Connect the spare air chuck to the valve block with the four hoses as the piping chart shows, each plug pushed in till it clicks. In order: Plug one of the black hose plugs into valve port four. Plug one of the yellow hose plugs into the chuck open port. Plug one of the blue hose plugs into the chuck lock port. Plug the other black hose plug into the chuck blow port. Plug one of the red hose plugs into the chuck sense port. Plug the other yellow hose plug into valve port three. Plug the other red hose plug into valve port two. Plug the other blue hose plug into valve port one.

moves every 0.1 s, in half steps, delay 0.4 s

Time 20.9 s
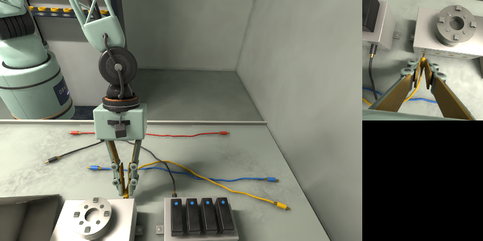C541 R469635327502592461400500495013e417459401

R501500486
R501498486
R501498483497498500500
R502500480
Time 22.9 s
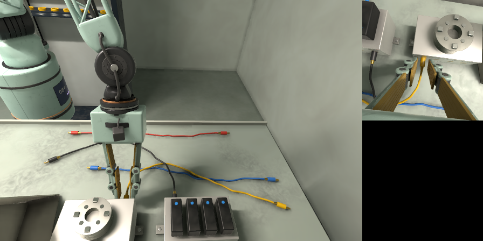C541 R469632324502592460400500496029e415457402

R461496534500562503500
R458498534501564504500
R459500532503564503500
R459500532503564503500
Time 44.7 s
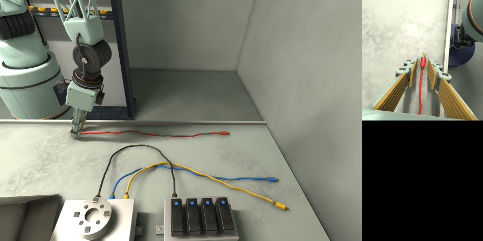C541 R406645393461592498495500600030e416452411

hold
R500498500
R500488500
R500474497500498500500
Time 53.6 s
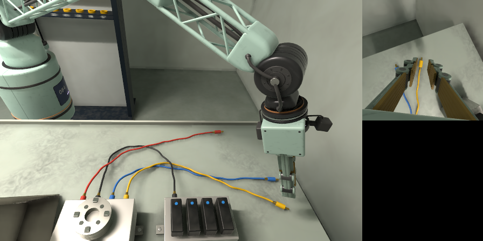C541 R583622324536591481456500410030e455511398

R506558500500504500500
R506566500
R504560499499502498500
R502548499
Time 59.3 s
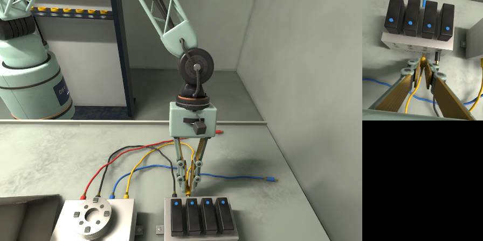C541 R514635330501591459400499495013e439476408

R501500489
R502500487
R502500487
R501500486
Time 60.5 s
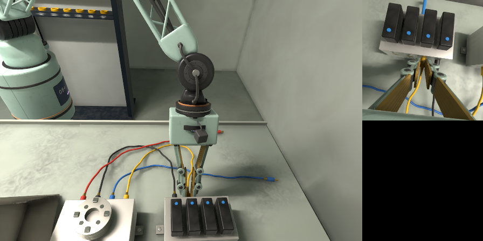C541 R514635325502592460400500494014e438478405

R500498497
R498496501
R500488506
R500476513499498498500
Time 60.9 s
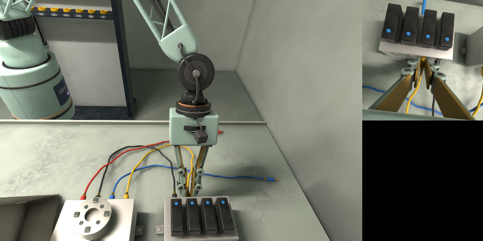C541 R514635324502592460400500495015e439478405

R504466529500492500500
R508462543500484500500
R518468561500472500500
R526478576501458502500
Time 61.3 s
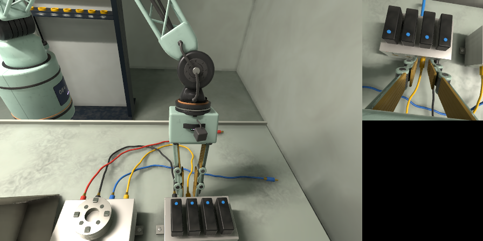C541 R514632326502591459400500495030e438476406

R533484588501446502500
R537486595501438502500
R534490592503440500500
R531492582503448500500
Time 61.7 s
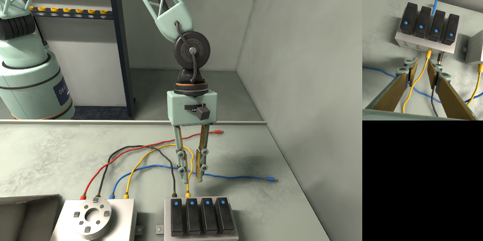C541 R518626338511591460404500473030e434467414

R527494572504454499500
R524496559504460499500
R519496550504466499500
R519496550504468499500
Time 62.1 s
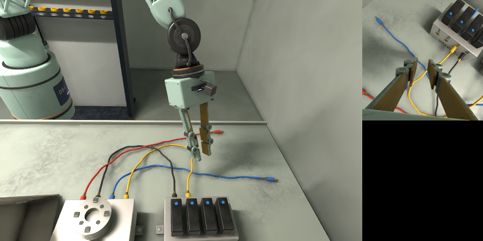C541 R525623358526591467423498436030e432460422

R518496548503468500500
R519498547503468500500
R518498548504468499500
R518496548504470499500
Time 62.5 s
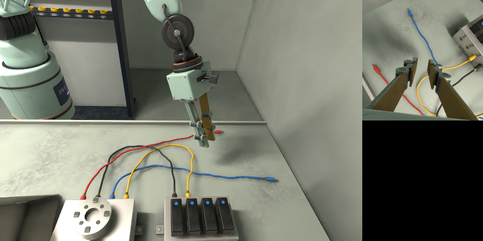C541 R530622370534591475443499418030e430457425

R518496545503470500500
R520498548503468500500
R523498551502464499500
R523500554503464497500
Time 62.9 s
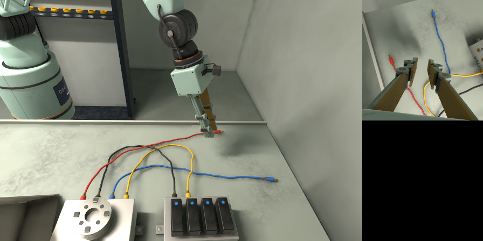C541 R534621379538591483462499408030e430456426

R523502557504464499500
R523504557503462500500
R522506553503466500500
R516508537504474499500
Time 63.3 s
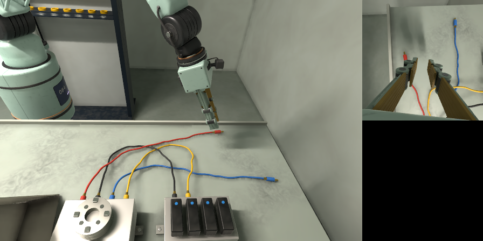C541 R539620391541591494489498401030e431456429

R510506521504484499500
hold
R501500502502498499500
R499500498
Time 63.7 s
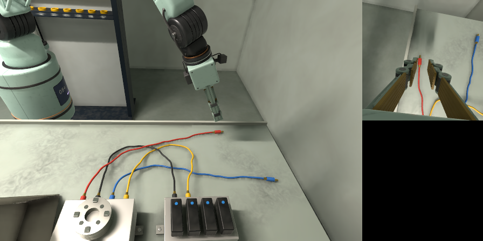C541 R543622402541591504513499401030e434459430

hold
R500504500
R502516499
R505532496
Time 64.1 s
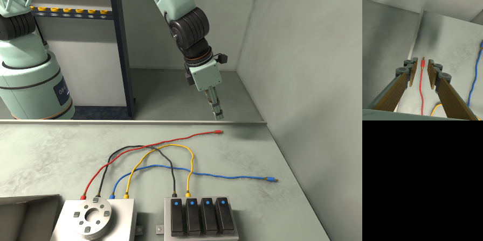C541 R544622403541591506516500401030e434459429

R506548495
R509562495
R509564495
R506556495
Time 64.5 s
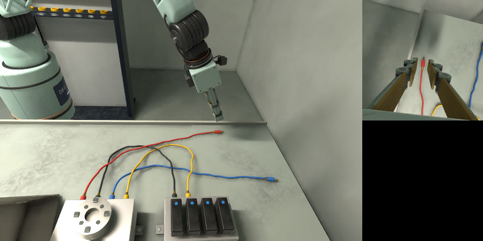C541 R544625402541591507516500401030e436461428

R503544497
R500534500
R500522500
R500514500
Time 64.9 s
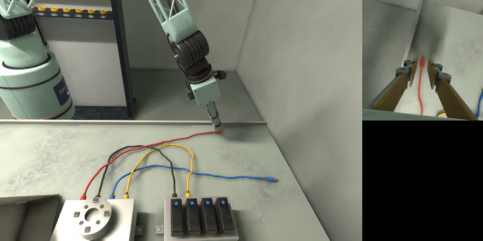C541 R545637401540591507516500401030e441468426

hold
hold
hold
R500500500500500500470
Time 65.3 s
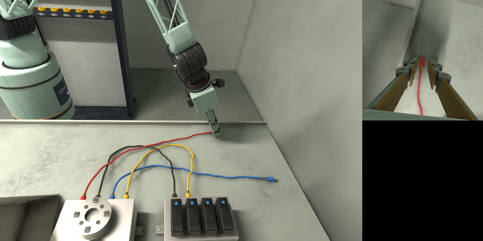C541 R546644401541591507516500401030e445474424

hold
hold
hold
hold
hold
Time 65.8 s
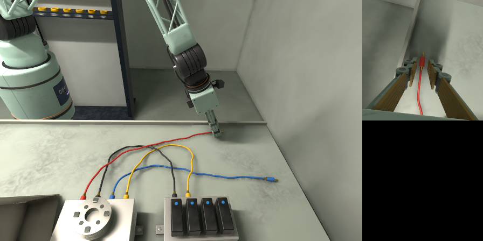C541 R546644401541591507516500401029e445474424

R500496500
R500484500
R499472496500504500500
R495466485500512500500
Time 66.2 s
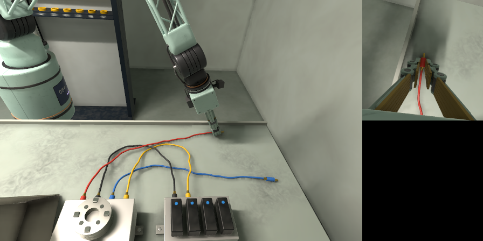C541 R546644401541591507516500401013e445474424

R491466474500520500500
R486474459500532500500
R484484453498538501500
R488494458498534501500
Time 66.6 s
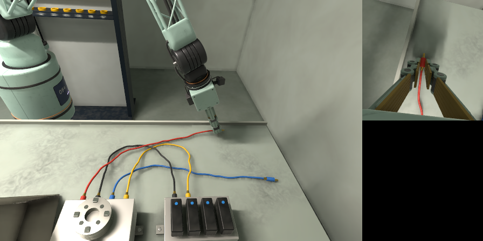C541 R545639400542591505512500401013e443470425

R487496466498528501500
R488500468498526501500
R488500468498526501500
R488500471498526501500
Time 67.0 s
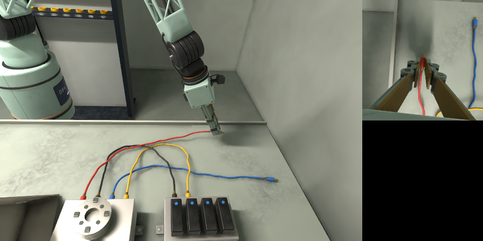C541 R542635391542591496487501401013e439466425

R488500471498524501500
R488500471497524503500
R490500469498524501500
R491498471497524500500
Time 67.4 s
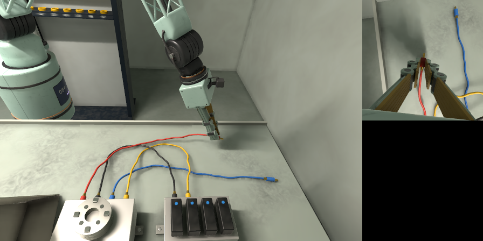C541 R540635385540591489471501404013e439466425

R490498469497524500500
R488498468498528501500
R489498462498530501500
R489498459498532501500
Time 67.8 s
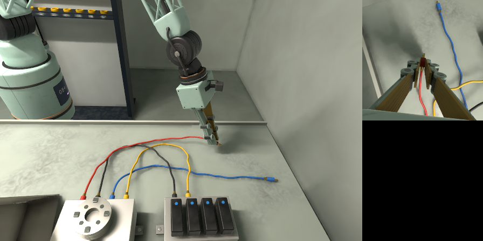C541 R538635378537591481453501412013e439466425

R488496458498534501500
R481496448498542501500
R477494433498554501500
R475496424498560501500
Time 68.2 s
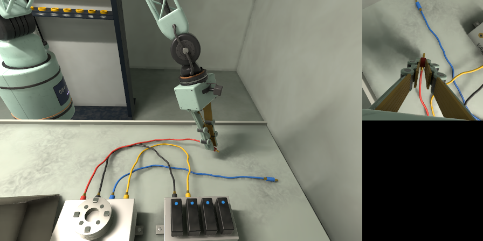C541 R535634371532591475437501422013e439466424

R475496424497560503500
R474498424496558501500
R477500425496552501500
R481504432496540501500
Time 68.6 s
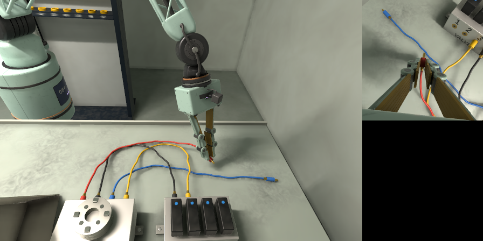C541 R531633359522591466415501448013e440468422

R485510439497526503500
R489508454496512501500
R494508468497504500500
R498504486
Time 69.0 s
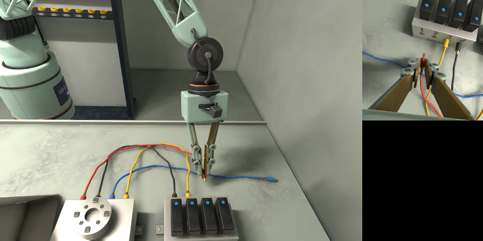C541 R526633343506592460401501486013e443475417

hold
hold
hold
R499500498
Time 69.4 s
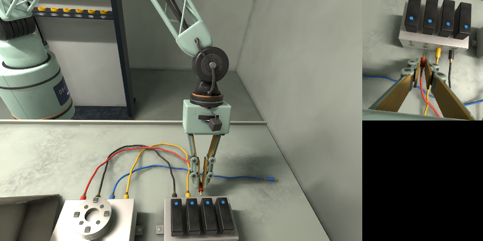C541 R524635334502591459400500494013e444480411

R499500496
R501500492
R501500489
R502500487
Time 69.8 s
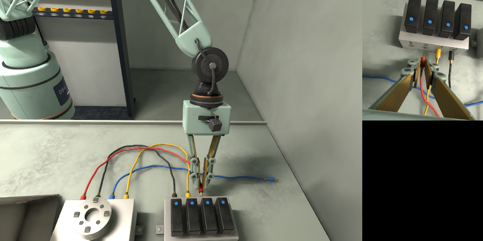C541 R524635333502591458400500494013e444480411

R501500489
R502502490
R502500490
R501500489
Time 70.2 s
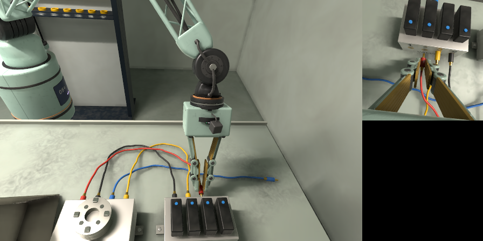C541 R524635331502591459400500494013e444481410

R501500489
R501500489
R501500489
R501500486
